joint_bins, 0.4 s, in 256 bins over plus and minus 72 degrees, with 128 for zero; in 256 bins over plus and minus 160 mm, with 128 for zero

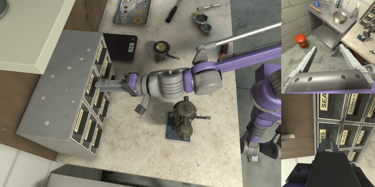R joints 72 18 105 -44 22 145, 140 -890 257, 0 -96 -27, 0 27 -96, 19. L joints 10 -22 67 53 68 116, 362 62 355, 42 -67 -62, -71 -67 24, 80. Torso joints 286. Camera 434 -681 836, -44 -11 -89, -15 99 -5

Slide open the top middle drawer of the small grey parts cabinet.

129 132 128 129 128 127 62 128 128 128 128 128 128 255 128
